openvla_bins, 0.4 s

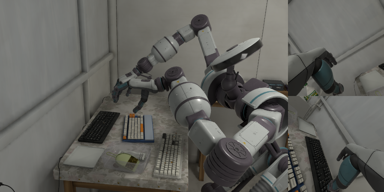R -157 -16 1992, -35 81 46, -82 -4 -57, 59, tips 22 4 154, 21 112 155, 9 55 93. L -78 34 1326, -53 78 34, 84 53 10, 77, tips 21 -9 153, 30 -107 154, 6 -107 154. Base. Camera 873, 1 -94 -34

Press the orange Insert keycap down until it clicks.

110 121 126 96 198 185 127 128 128 128 128 128 128 128 128 128 128 128 128 128 128 128 167 128 128 128 128 128 128 128 128 128 128 128 128
